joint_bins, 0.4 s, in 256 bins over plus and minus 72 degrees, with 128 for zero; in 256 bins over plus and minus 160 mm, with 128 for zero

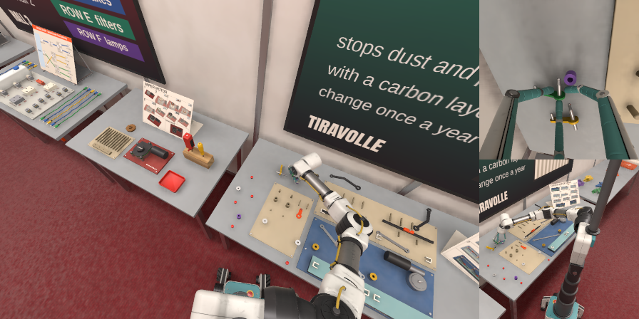R joints 59 32 -76 66 61 -61 -87, 742 -247 15, 27 8 -96, -53 84 -8, 26, tips 0 -19 200, 17 10 199, -17 10 199. Torso joints 476. Base. Camera 49 1 1179, 55 8 -83, 13 -99 0

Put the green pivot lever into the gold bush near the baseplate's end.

128 128 128 127 128 128 127 35 128 130 128 127 127 128 126 129 128 128 128 128 128
